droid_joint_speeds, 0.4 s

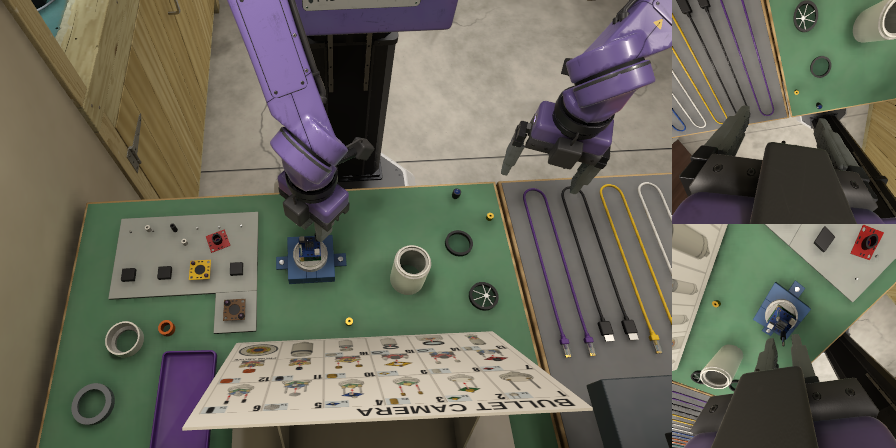R joints 144 -8 19 104 5 -46 82, 475 -96 109, 0 0 -100, -71 -71 -1, 23. L joints 145 52 35 119 -42 -84 48, 440 253 174, 0 0 -100, -39 -92 0, 94. Torso joints 766. Base. Camera 833 -86 796, -46 3 -89, 6 100 0

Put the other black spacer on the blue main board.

[0.10, 0.31, -0.25, 0.34, -0.23, 0.21, -0.27, 0.76, 0.00, -0.01, 0.00, 0.00, 0.00, 0.00, 0.00, 0.00, -0.001, 0.000, 0.000, 0.000]
